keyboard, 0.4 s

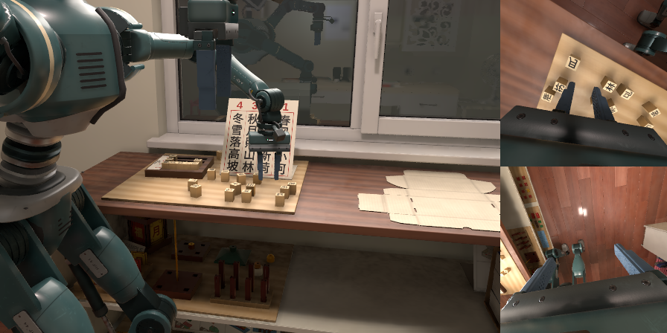R -46 86 643, 0 100 0, -12 0 -99, 110. L 52 392 1236, 0 100 -1, -100 0 -4, 33. Base. Camera 478, 0 28 96, 100 0 0

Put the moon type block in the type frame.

L> d26 f21 s26 e9
